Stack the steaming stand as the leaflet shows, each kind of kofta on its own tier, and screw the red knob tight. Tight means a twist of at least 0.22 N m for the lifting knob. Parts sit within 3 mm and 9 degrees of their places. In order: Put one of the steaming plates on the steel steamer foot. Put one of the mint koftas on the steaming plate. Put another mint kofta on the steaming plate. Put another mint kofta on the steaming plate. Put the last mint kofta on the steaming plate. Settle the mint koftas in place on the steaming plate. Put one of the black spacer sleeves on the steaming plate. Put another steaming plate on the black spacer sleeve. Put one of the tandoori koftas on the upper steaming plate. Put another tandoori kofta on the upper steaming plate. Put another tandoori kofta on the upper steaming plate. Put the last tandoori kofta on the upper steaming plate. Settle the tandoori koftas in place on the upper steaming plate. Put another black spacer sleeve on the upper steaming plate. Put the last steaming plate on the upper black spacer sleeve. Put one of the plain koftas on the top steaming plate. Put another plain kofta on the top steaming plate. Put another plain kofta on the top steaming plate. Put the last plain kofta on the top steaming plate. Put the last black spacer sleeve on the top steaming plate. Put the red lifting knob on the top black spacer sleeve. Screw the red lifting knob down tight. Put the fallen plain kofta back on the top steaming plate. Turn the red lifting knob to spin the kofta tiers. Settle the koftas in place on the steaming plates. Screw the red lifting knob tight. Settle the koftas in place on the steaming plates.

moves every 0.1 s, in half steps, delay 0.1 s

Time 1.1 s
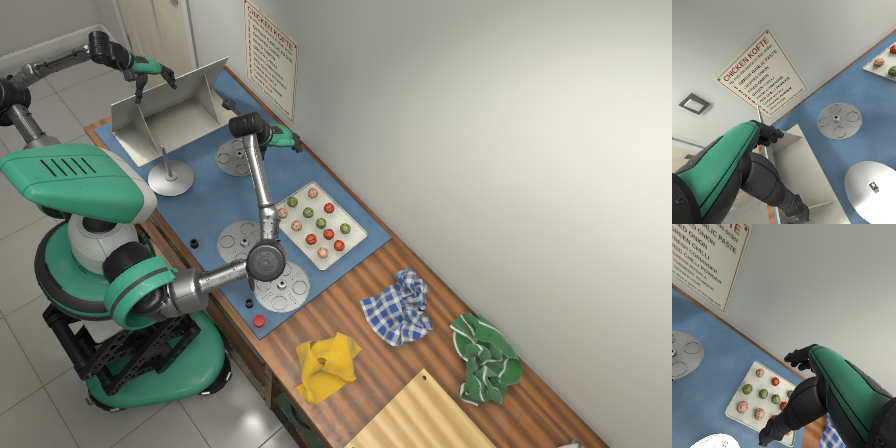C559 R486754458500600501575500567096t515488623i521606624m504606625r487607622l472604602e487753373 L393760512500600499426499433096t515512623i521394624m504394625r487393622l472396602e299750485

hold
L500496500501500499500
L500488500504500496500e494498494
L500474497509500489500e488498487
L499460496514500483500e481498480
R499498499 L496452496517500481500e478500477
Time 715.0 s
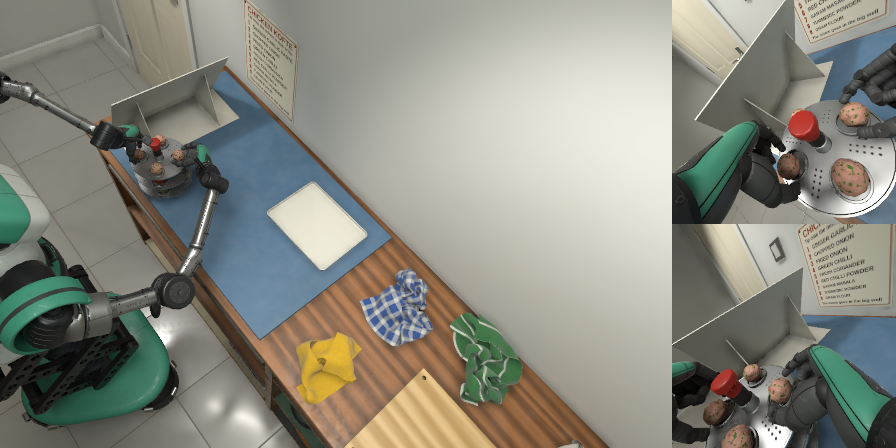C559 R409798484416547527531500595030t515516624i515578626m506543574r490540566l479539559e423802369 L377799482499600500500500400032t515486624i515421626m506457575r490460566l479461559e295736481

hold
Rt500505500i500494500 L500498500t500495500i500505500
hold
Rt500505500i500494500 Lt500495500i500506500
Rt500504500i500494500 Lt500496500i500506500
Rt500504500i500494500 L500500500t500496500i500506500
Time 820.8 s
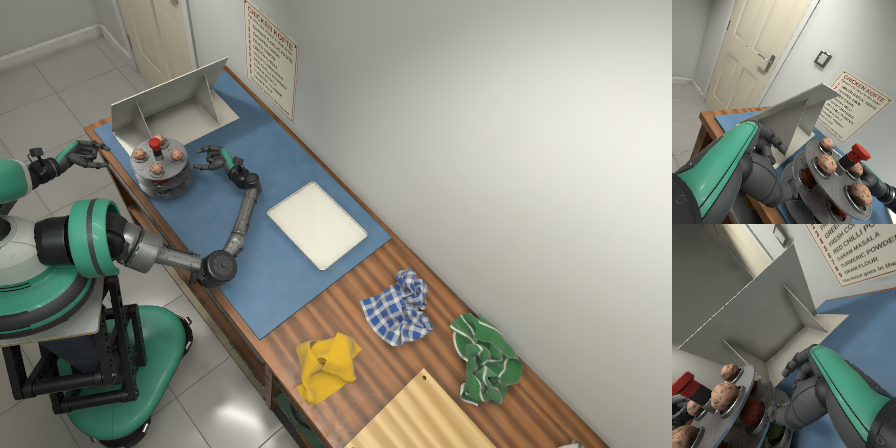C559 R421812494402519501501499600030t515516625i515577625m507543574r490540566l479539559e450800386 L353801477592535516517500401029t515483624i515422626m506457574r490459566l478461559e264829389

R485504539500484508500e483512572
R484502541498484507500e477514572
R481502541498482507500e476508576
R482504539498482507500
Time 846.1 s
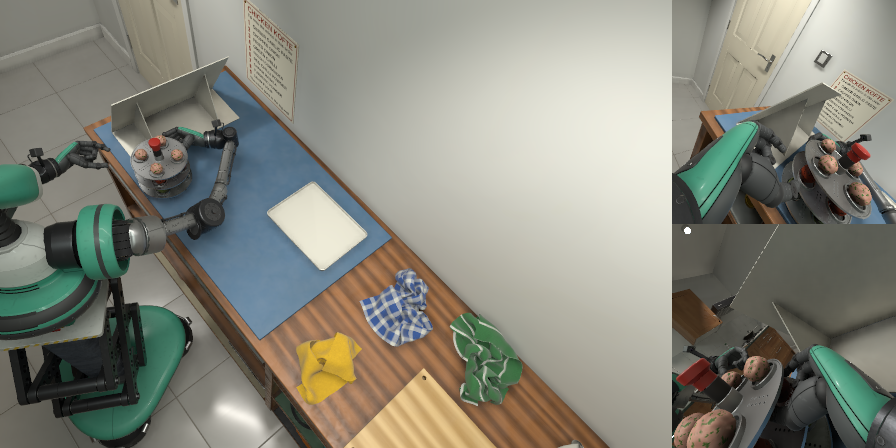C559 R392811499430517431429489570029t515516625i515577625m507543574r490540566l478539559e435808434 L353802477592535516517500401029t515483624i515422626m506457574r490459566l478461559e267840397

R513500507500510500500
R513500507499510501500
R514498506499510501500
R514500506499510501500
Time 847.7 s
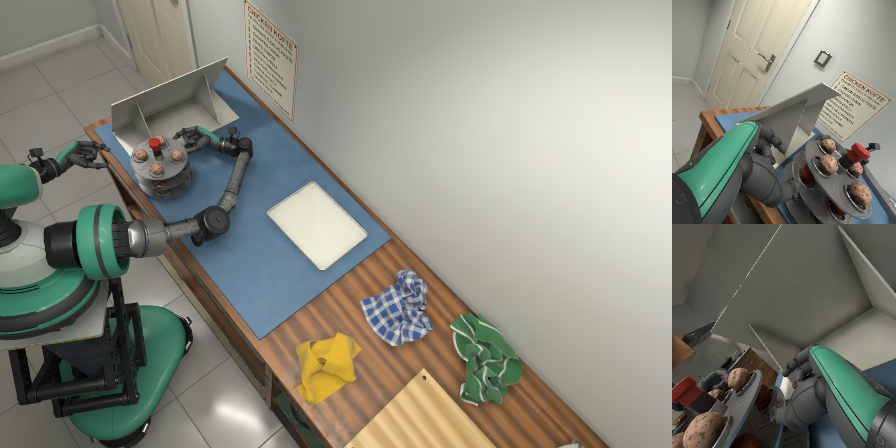C559 R404812506413510452451492587029t515516625i515577625m506543574r490540566l478539559e440808427 L353802477592535516517500401029t515483624i515422626m506457574r490459566l478461559e267840397

R515502510496508501500
R515502510494510500500e509492495
R515502510494510500500
R514500509496510501500
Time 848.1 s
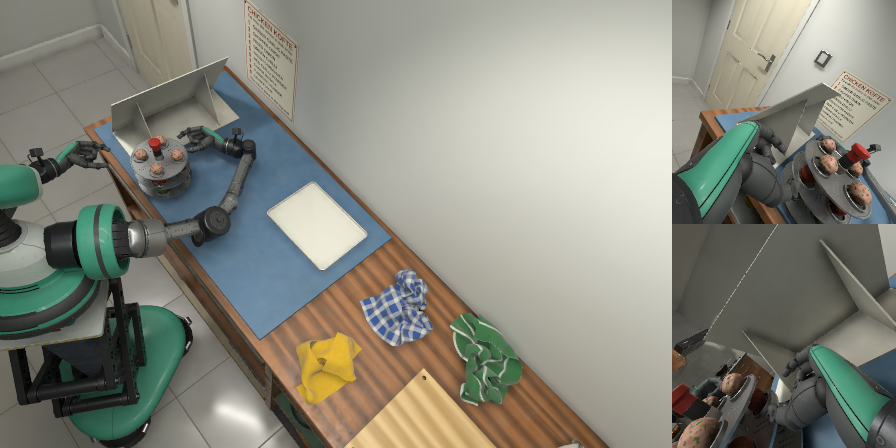C559 R406812509410508457457495590029t515516625i515577625m506543574r490540566l478539559e441808427 L353802477592535516517500401029t515483624i515422626m506457574r490459566l478461559e267840397

R515500510494510503500
R514502512494510503500e496508498
R514502512496508501500e494510500
R513502510496508501500e496508498
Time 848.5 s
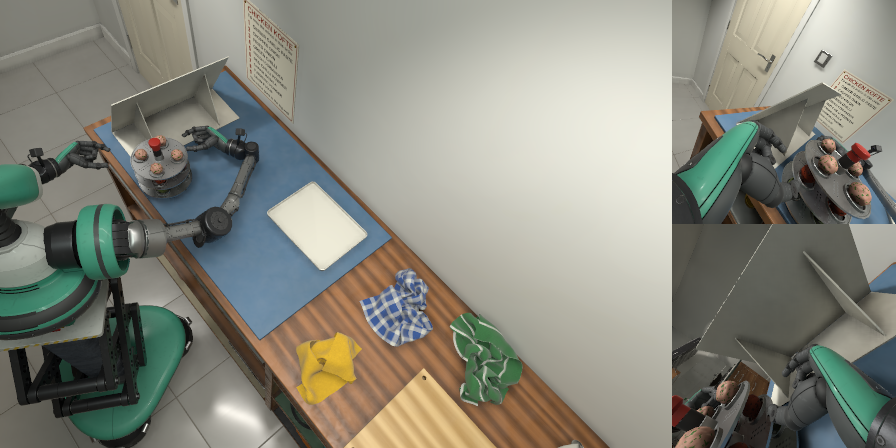C559 R409812511407505463463498593029t515516625i515577625m506543574r490540566l478539559e441808426 L353802477592535516517500401029t515483624i515422626m506457574r490459566l478461559e267840397

R513500507496508501500
R508500506
hold
hold
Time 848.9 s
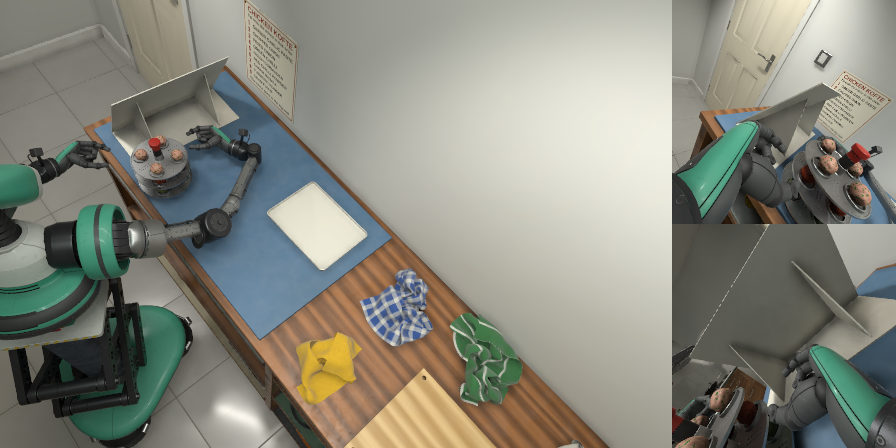C559 R412813513405503468468500595029t515516625i515577625m506543574r490540566l478539559e441809426 L353801477592535516517500401029t515483624i515422626m506457574r490459566l478461559e267840397

R499498499
hold
hold
hold
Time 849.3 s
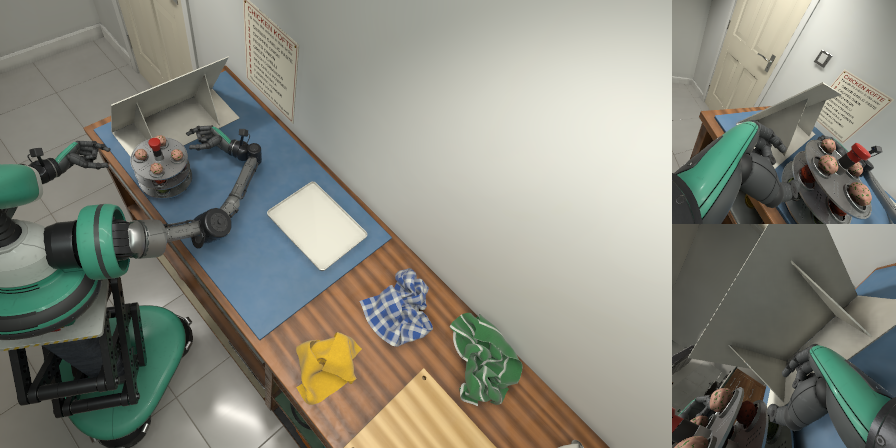C559 R412813513405503468468500595029t515516625i515577625m506543574r490540566l478539559e441809426 L353802477592535516517500401029t515483624i515422626m506457574r490459566l478461559e267840397

R507498490500502497500 L507510502500500497500e490498498
R515496481502504496500e515504472 L515522505500498494500e482496498
R518496472502504496500e516508465 L523530506500498492500e477496500
R516496471502504496500e515506464 L525528506502498490500e482496501
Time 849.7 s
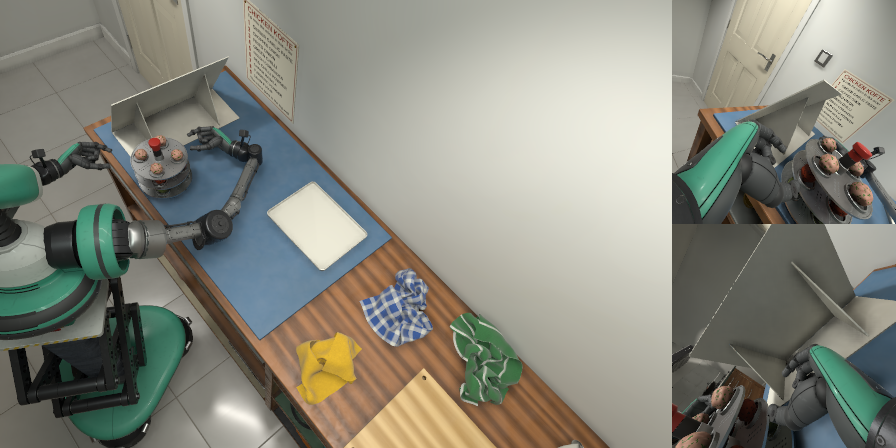C559 R413812511405505469469500595029t515516625i515577625m506543574r490540566l478539559e442809423 L354804477593534516517500402029t515483624i515422626m506457574r490459566l478461559e266840397

R515494472503504494500 L528528506503500492500e487496504
R511494471503504494500 L530524508502500493500e496496507
R506496469502504496500 L532522508500500494500e510500504
R499496467502504496500e512506458 L535518508500498494500e523504500
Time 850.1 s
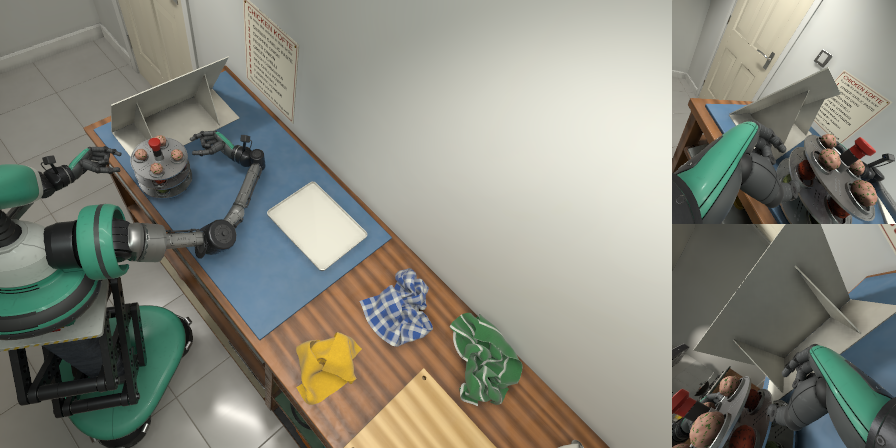C559 R416812506404509472472499596029t515516625i515577625m506543574r490540566l478539559e446809415 L360809479594528517518500402029t515483624i515422626m506457574r490459566l478461559e263839398

R489496471502504496500e501518463 L537516506502498496500e531506498
R481498477500502497500e498520469 L537512506502498496500
R476498484 L538506508500500497500
R476500490 L538504508
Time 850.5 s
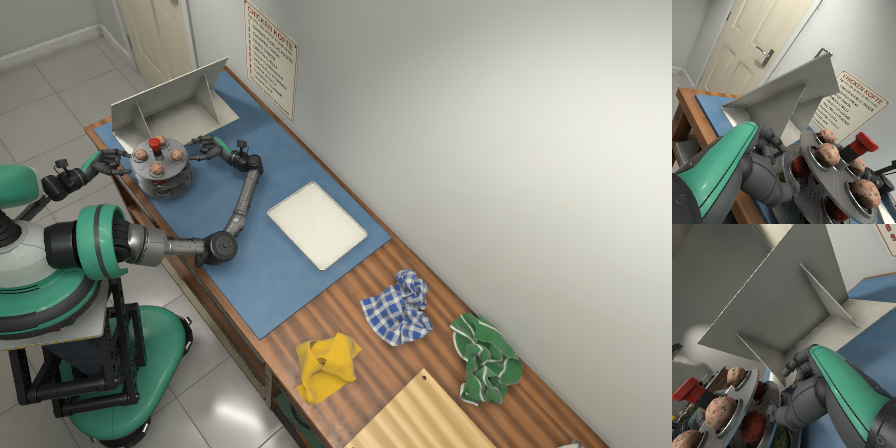C559 R414811500404512475475500597029t515516625i515577625m506543574r490540566l478539559e448812407 L367812480595525518519500402029t515483624i515422626m506457574r490459566l478461559e268840398

R485498495 L535500508
L530500505
L518500502
hold
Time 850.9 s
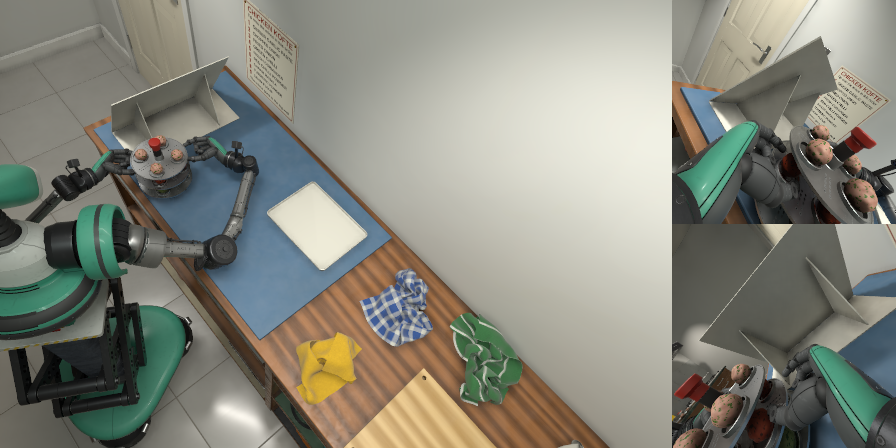C559 R411811499404512475475500597029t515516625i515577625m506543574r490540566l478539559e447813406 L374813482595524518518500402029t515483624i515422626m506457574r490459566l478461559e275840400

hold
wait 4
R500500500 L499500501
hold
hold
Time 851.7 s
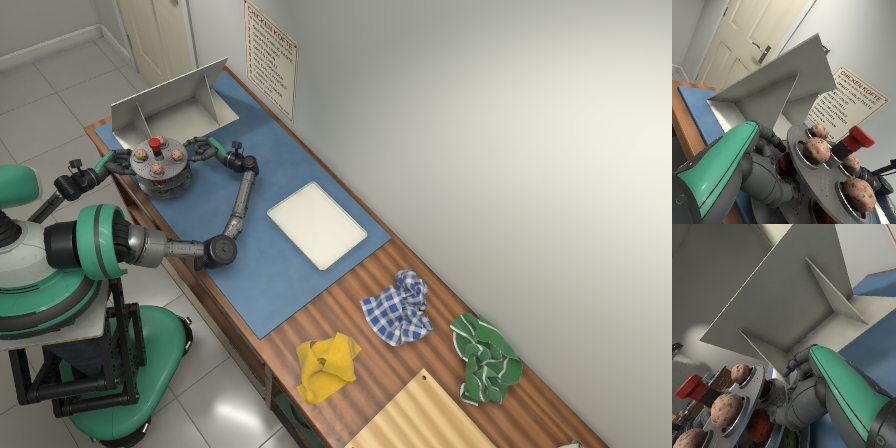C559 R411811499404512475474500597029t515516625i515577625m506543574r490540566l478539559e447813406 L375813482595524518519500402029t515483624i515422626m506457574r490459566l478461559e276840400

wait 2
R499500499
L500498497
R497500497
L502498496
hold
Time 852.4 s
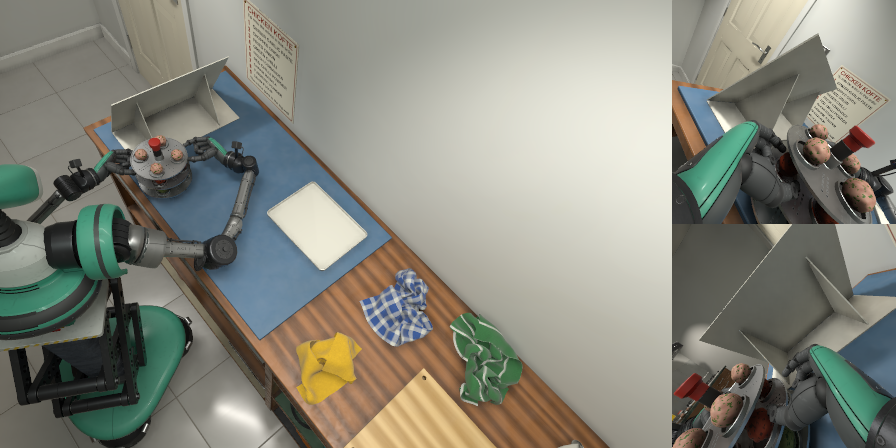C559 R411811499404512475474500597029t515516625i515577625m506543574r490540566l478539559e447813405 L375813482595524518519500402029t515483624i515422626m506457574r490459566l478461559e276840400

R499500499
L501500499
L500500497
R499498499
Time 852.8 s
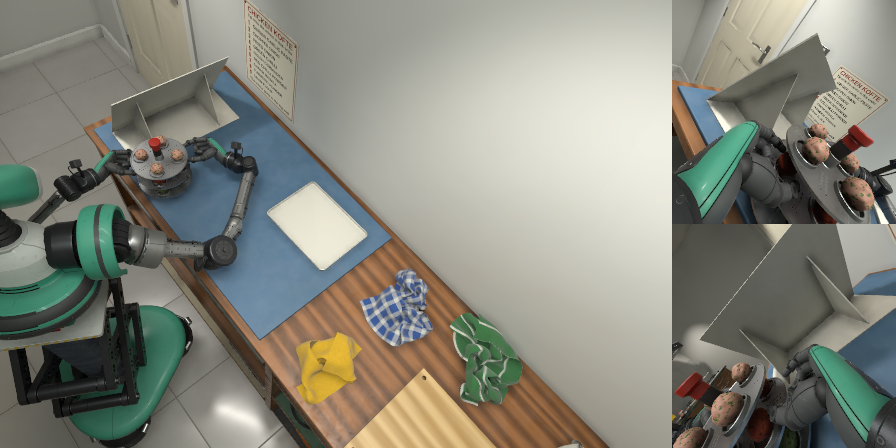C559 R411811498404512475474500597029t516516625i515577625m506543574r490540566l478539559e447813405 L375813481595524518519500402029t515483624i515422626m506457574r490459566l478461559e276840399

L500498497
R499500499
R499500499
hold
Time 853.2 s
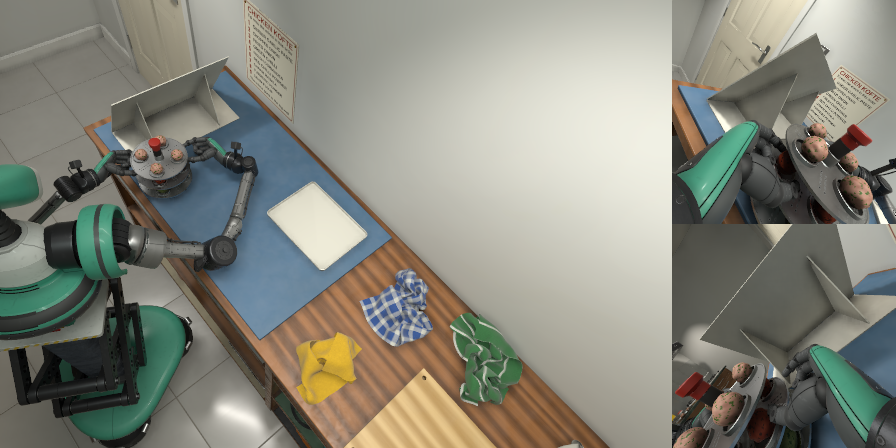C559 R411811498404512475474500597029t516516625i515577625m506543574r490540566l478539559e447813405 L376813481595524518519500402029t515483624i515422626m506457574r490459566l478461559e276840399

hold
hold
hold
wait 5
L500500497
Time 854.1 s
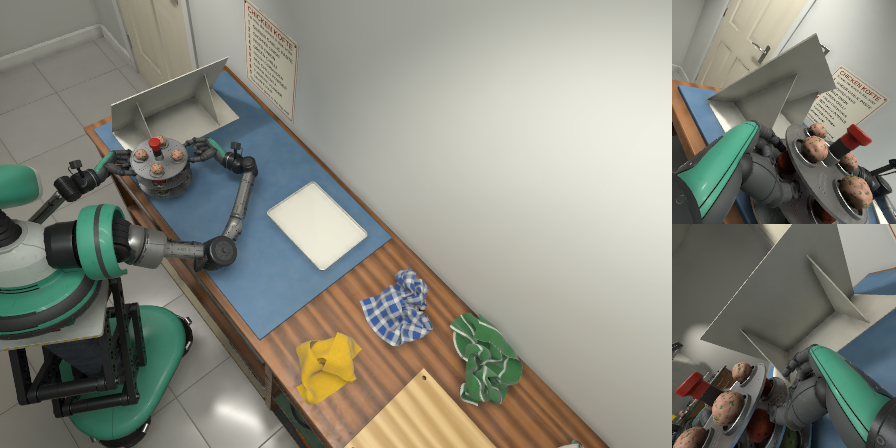C559 R411811498404512475474500597029t516516625i515577625m506543574r490540566l478539559e447813405 L376813481595524518519500402029t515483624i515422626m506457574r490459566l478461559e276840399

R501500501
hold
R503500500
R503498500 L501498499
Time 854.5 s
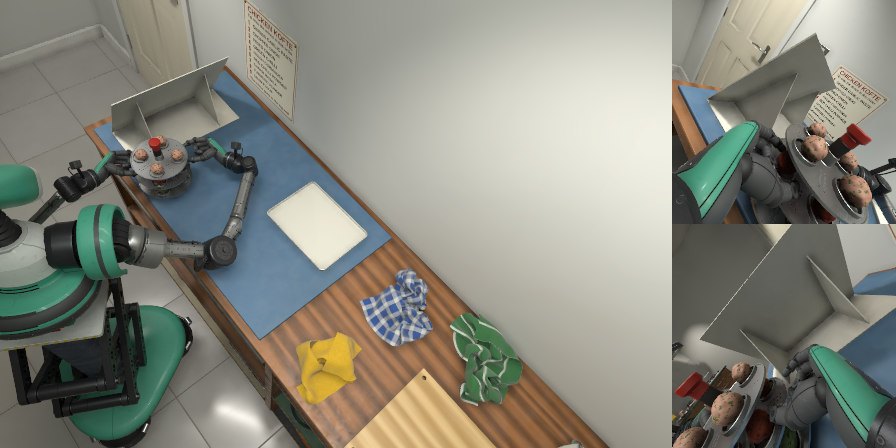C559 R411811498404512475474500597029t516516625i515577625m506543574r490540566l478539559e447813405 L376813480595524518519500402029t515483624i515422626m506457574r490459566l478461559e276840399

hold
R501498501
hold
L499500499
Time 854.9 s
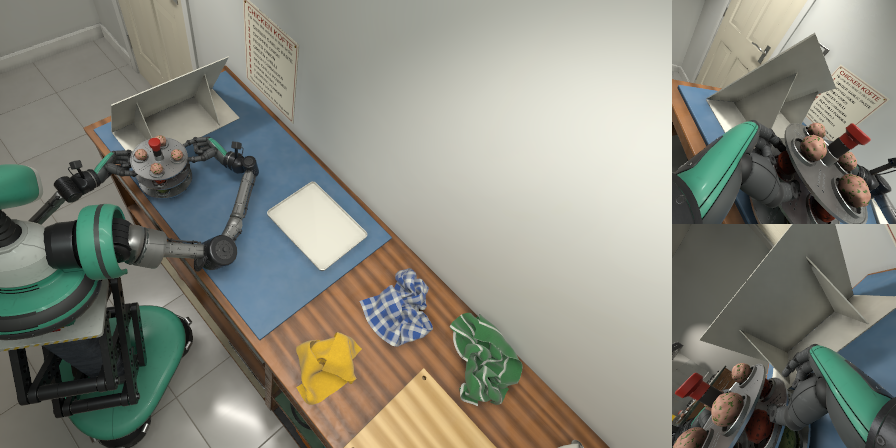C559 R411811498404512475474500597029t516516625i515577625m506543574r490540566l478539559e447813405 L376813480595524518519500402029t515483624i515422626m506457574r490459566l478461559e277840399

R500500500
hold
hold
hold
